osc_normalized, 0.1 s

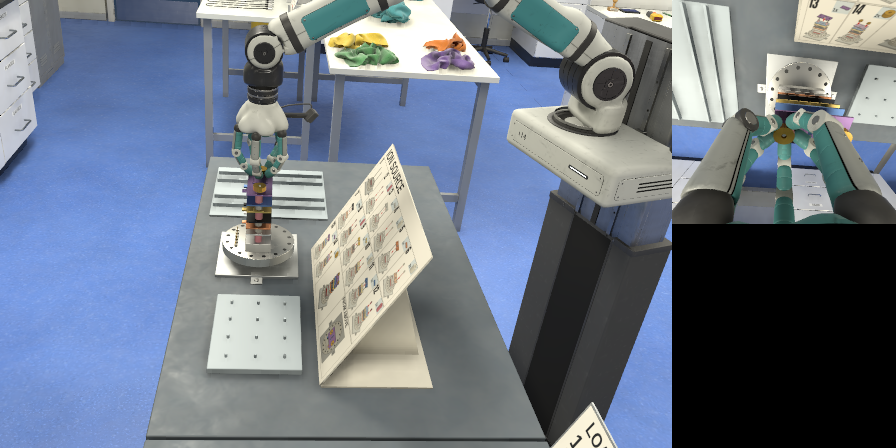R 709 -173 191, 0 0 -100, 91 41 0, 20, tips 0 -18 146, 17 -6 147, 11 15 146, -10 15 146, -17 -6 146. Base. Camera 1068 1027 793, -35 -79 -50, -93 37 8

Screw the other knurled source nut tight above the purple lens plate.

[0.000, 0.000, 0.000, -0.002, 0.002, -0.314, 0.93, 0.000, 0.000, 0.000, 0.000, 0.000, 0.000, 0.000, 0.000, 0.000, 0.000, 0.000, 0.000, 0.000, 0.000, 0.000, 0.000, 0.000, 0.000]
